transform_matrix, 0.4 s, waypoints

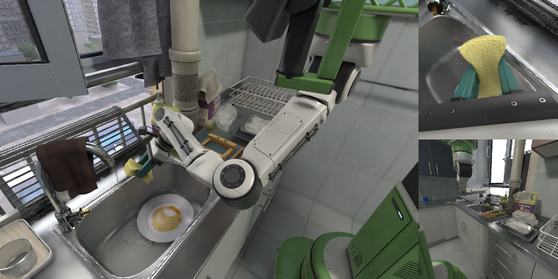R 861 154 237, 53 44 -72, 63 -78 -1, 36. Base. Camera 463 623 780, 24 -79 -57, -94 -32 6
matrix: 0.565 0.631 0.532 0.861 0.452 -0.776 0.440 0.154 0.690 -0.008 -0.724 0.237; gripper: 0.036
base: 0.000 0.000 0.000

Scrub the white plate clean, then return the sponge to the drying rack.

matrix: 0.381 0.840 0.386 0.868 0.592 -0.542 0.596 0.210 0.710 0.001 -0.704 0.174; gripper: 0.034
